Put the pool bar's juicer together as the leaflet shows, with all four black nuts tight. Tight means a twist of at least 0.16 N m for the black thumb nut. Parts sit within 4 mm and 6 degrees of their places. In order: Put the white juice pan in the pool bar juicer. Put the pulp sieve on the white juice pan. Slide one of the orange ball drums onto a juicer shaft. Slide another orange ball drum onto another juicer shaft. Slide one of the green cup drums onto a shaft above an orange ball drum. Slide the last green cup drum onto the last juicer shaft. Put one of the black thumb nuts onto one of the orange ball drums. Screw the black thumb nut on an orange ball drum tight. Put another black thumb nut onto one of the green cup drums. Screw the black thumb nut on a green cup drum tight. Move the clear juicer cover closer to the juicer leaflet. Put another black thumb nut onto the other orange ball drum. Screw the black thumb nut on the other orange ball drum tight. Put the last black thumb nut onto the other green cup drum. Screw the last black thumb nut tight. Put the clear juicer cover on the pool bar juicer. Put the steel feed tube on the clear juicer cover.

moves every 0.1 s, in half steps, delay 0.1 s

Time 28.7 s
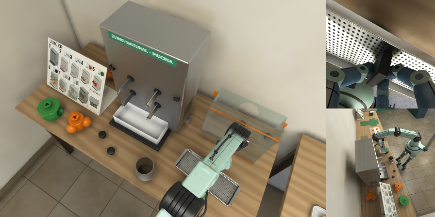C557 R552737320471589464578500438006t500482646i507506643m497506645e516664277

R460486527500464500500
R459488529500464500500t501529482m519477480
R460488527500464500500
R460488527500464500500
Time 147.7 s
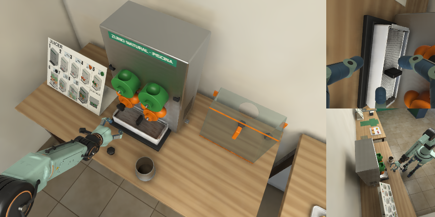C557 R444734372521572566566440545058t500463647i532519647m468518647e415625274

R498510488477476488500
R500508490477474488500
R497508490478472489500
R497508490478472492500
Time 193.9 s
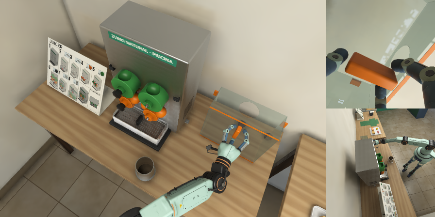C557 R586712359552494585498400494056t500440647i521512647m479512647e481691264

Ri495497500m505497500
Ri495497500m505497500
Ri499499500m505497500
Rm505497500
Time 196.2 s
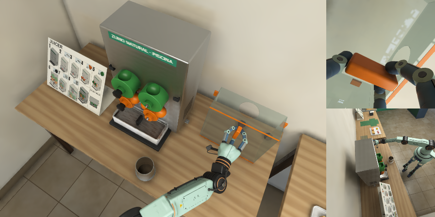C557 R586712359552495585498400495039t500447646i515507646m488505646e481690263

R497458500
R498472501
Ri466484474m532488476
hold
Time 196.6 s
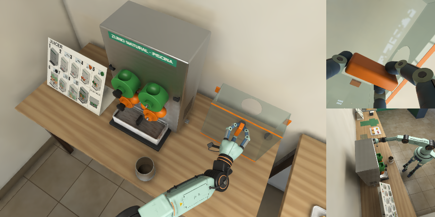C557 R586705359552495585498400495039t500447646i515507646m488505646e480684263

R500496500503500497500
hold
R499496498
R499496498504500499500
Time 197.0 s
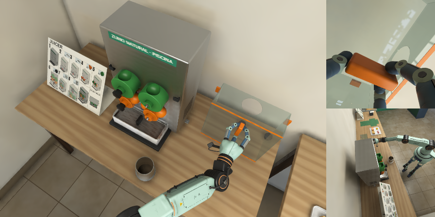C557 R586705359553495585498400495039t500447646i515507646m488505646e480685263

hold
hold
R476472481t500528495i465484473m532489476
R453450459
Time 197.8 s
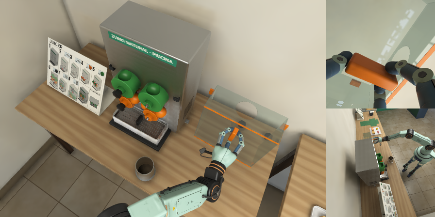C557 R573696347553494585498400494039t500447646i515508646m488505646e472656261

R427464433
R427462433502498496500
R428462432t500527495m533490476
R430464434
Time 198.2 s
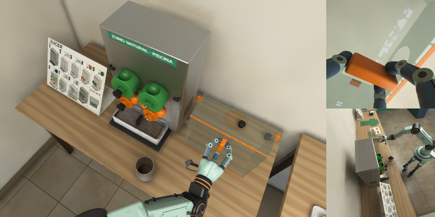C557 R558689332553494585498400495039t500447646i515508646m488505646e461636255

R427466433
R426466439
R418468448502498499500
R410472460
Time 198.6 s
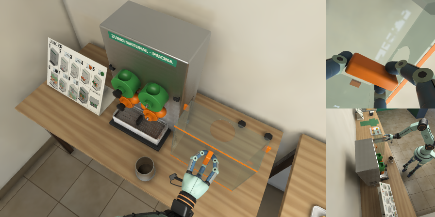C557 R542682318553494585497400495039t500447646i515508646m488506646e449623248

R401480483
R406488505i464484472
R441494510
R478496505
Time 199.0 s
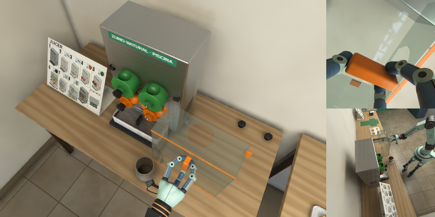C557 R521677313553495585497400496039t500447646i515508646m488506646e435613244

R497498500
R500498500
hold
hold
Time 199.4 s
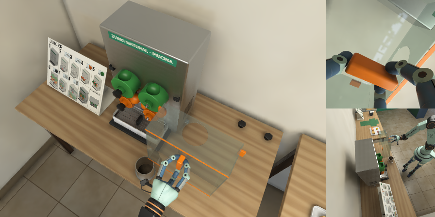C557 R519677314553495585497400495039t500447646i515508646m488506646e433613244

hold
R498498501t500526496m534491476
hold
hold
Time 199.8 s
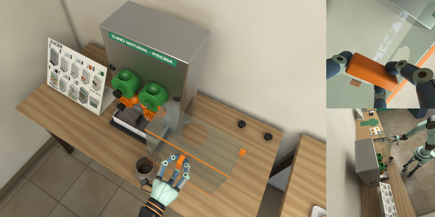C557 R519677314553495585497400495039t500447646i515508646m488506646e433613244

hold
B500501500
B501505500
B503510500
B504516500
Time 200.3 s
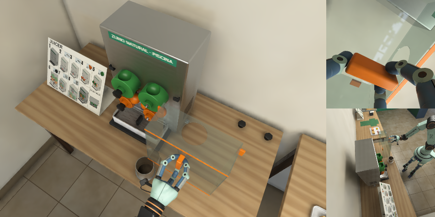C557 R518678314553495585497400495039t500448646i515508646m488506646e432613244

B505521500
B505525500
Rt500525496i463484471 B506528500
B507532500
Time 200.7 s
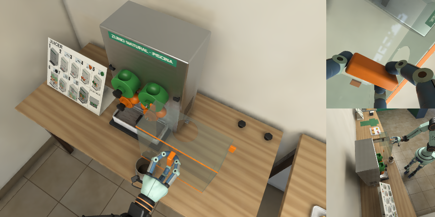C557 R509678317552495585497400495039t500448646i515508646m488506646e424613247

B508534500
B508535500
R497496500 B508535500
B508534500
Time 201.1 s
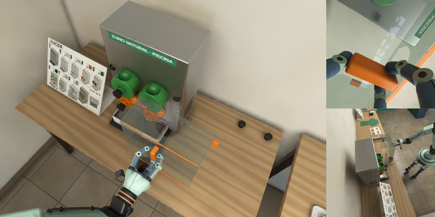C557 R495677323552495585497400495039t500447646i515508646m488506646e410613252

B508533500
B507531500
B506528500
B505523500
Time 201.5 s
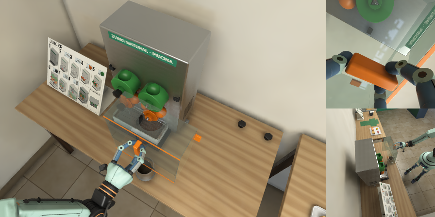C557 R479677328553495585497400495039t500447646i515508646m488506646e392613259

Rt500524496m535492476 B504518500
B503513500
B502508500
hold
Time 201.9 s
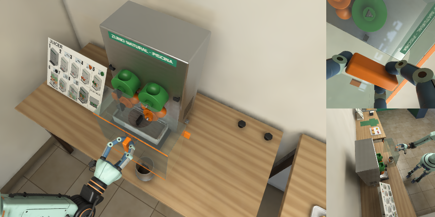C557 R472677330553495585497400495039t500447646i515508646m488506646e387613260

hold
hold
hold
hold
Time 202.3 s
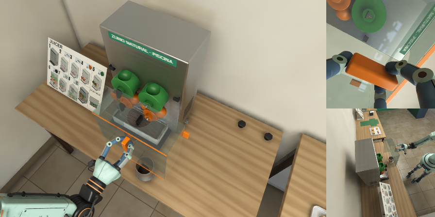C557 R472678331553495585497400495039t500447646i515508646m488506646e386613261

R459498523
R420500545
R402500555t500523496i464485472
R404502553502498499500
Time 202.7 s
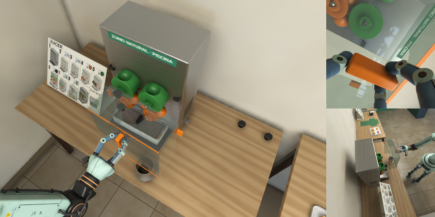C557 R463678336553495585497400495039t500448646i515508646m488506646e382611262

R406504552i463485471
R406506552503498497500
R406512552
R408516552t500522497m535493477
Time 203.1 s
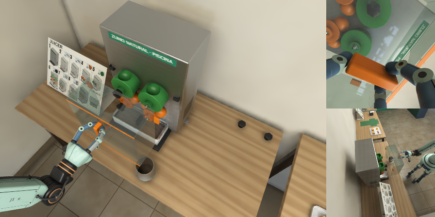C557 R442679347553495585497400495039t500448646i515508646m488506646e373610263

R411524550502498499500
R413530549
R413536549m535493475
R415538547
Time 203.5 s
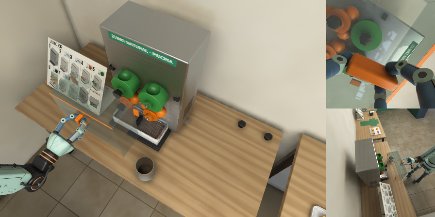C557 R422685359553495585497400496039t500448646i515508646m488506646e368612270

R412540547502496499500
R412540547
R415538547i463486472m535493477
R418540545
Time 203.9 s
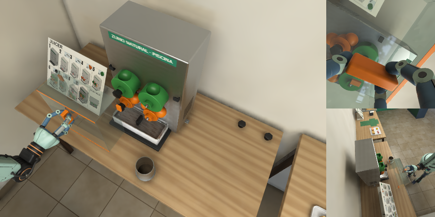C557 R403695369552495585497400496039t500448646i515508646m488506646e364618281

R432550538
R454554525
R476536512
Ri463485471m536493475
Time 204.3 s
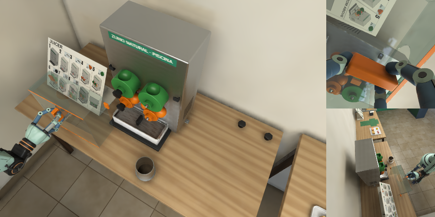C557 R387707378551495586497400496039t500448646i515508646m488507646e357628295

hold
hold
hold
R500496500503502497500t500521497i463486472m535493476
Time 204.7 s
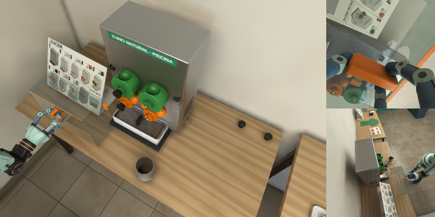C557 R387708378551495586497400496039t500448646i515508646m488507646e357628295

R500500500
R500506500
R500510500
R500512500
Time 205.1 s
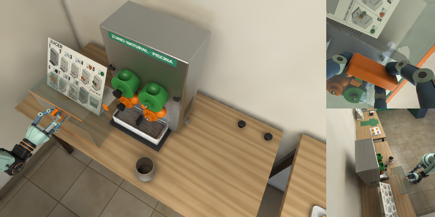C557 R387708378552494585496400496039t500448646i515508646m488507646e357629296

R499512498503502497500
R500512497
R499510498
R500510500
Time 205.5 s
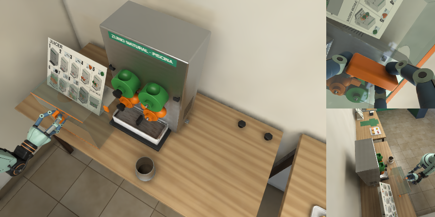C557 R387712377553494585495400496039t500448646i515508646m488507646e356632299

R500510500503500497500i462485470m534494477
Ri463485471
Ri464484472
hold
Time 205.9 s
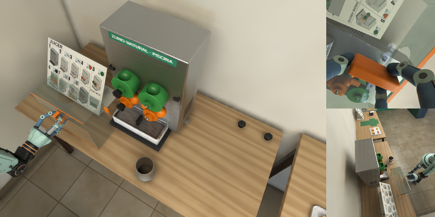C557 R387713377553493585495400495039t500450646i514511647m487509647e356634300

hold
R500504500500500500500t500509499i480491488m518493490
Rt500499500i499500500m500499500
Rt500497500i502500500m498501500
Rt500495500i503501500m497502500
Rt500490500i513507499m487508499
Rt500480500i536519497m463520497
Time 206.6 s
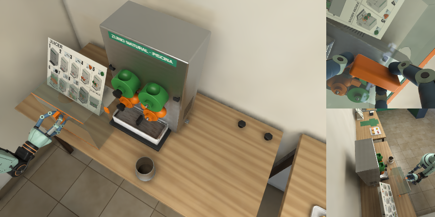C557 R387714377553493585495400495045t500448646i517512647m484510647e356634301

Rt500481501i533517499m466519499
Rt500487500i522511499m476512499
Rt500492500m492504500
Rt500494499
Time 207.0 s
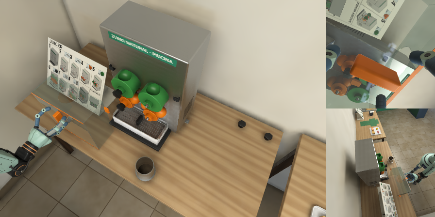C557 R387714377553493585495400495108t500427647i549529646m452528646e356634301

hold
Rt500497499i500499500
Rt500498499
Rt500498499
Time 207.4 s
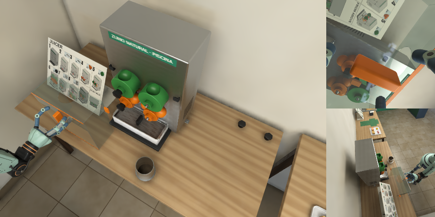C557 R387714377553493585495400495113t500422646i550529646m450529647e356634301

hold
Rt500502501
Rt500505501
hold
Rt500503501
R499500498t500502501
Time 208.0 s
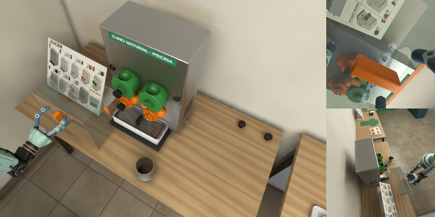C557 R387714377553493585495400495112t500424646i550529646m450529647e356634301

R496500493
R494500489
R494500492t500503500
R496500495t500505500
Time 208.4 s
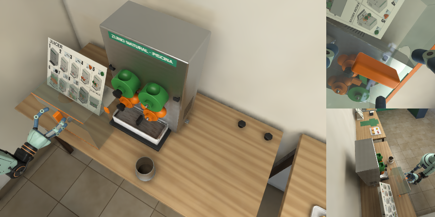C557 R386714376553493585495400495111t500426647i550529646m450529647e356634301

Rt500508500
Rt500508500
Rt500509500
Rt500509500
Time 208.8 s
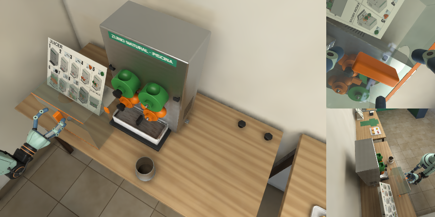C557 R386714375553493585495400495105t500435647i550529646m450529647e356634300

Rt500506500
R503500500
hold
hold
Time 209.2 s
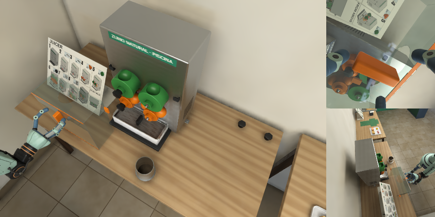C557 R386714375553493585495400495100t500442647i550529646m450529647e356634301

hold
R488502461494502502500t500510500i489494500m510494500
R480502426487502503500
R504502432477502503500t500509500i489494500m510494500
R536506452468504505500t500505500i490494500m510494500
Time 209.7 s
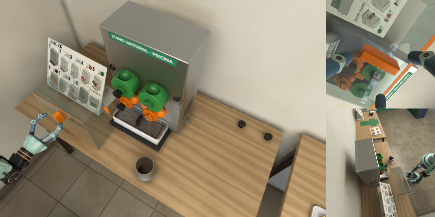C557 R384714368553497585496400500084t500449647i543525646m456525647e354630297

R556506467464504506500t500509500i495497500m509495500
R561506473464504507500t500510500i496498500m504498500
R564506473465504508500t500505500i496498500m504498500
R565506472465502508500i499499500m501499500
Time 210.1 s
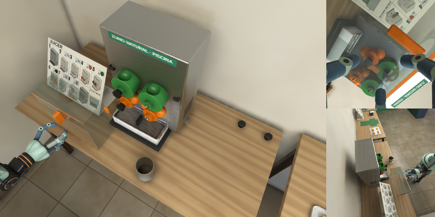C557 R395716359555521581500403525065t500459647i535520646m466520647e359619284

R568506472462502508500t500507498i490494498m511494497
R571506473462500508500t500501500i499500500m501499500
R571506473464498506500t500508498i491495498m509495498
R571506473464498506500t500499501i503502501m496502501
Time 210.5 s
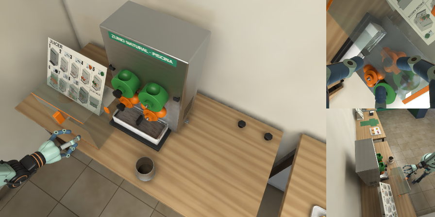C557 R410718353554545572506413549052t500464646i529517646m472516645e364612272

R569506474462496508500
R571506473464494509500t500497501
R571506473464494509500
R571508475465492511500i501500500
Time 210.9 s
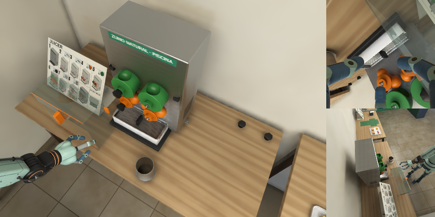C557 R425720347548565559508430571056t500464647i531518646m469518646e367610266

R566512479466490512500
R563514482466488512500
R556518490469484513500
R547520495473484512500
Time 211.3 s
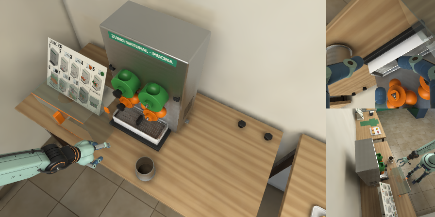C557 R439723343537582543506452587057t500463647i532518646m468518646e373612268

R527514498484490508500
hold
hold
hold
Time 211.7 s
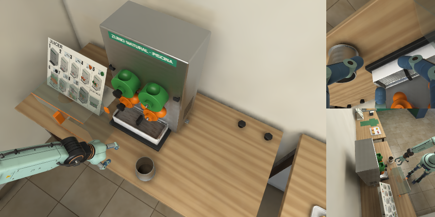C557 R445726342528589534501464593057t500463647i532518646m468518646e380615272

hold
hold
B500499500
B501497500
B502495500
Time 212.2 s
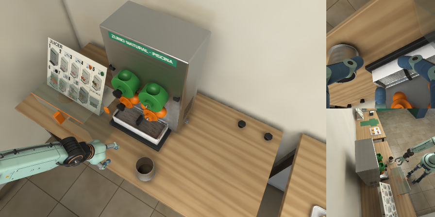C557 R445726342529589535502464593057t500463647i532518646m468518646e380615271

B502493500
B503491500
B504488500
B505486500
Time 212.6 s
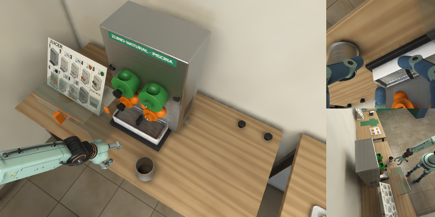C557 R448726342529589535502463593057t500463647i532518646m468518646e383615272

B506484499
B507482499
B508479500
B508477500
